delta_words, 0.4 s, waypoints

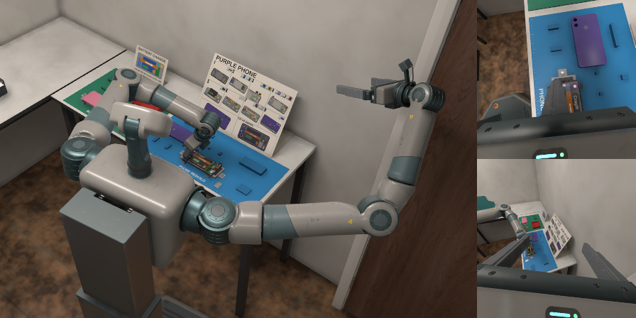R 410 943 1269, -49 44 75, 86 13 49, 128. L -135 1502 1513, -37 89 27, 58 -1 81, 0. Base. Camera 1537, 4 71 70, 100 -5 0

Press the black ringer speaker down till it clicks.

R right 1 down 1 away 4 tipaway 0 L up 2 away 1 tipnear 1 open 1 B500500500
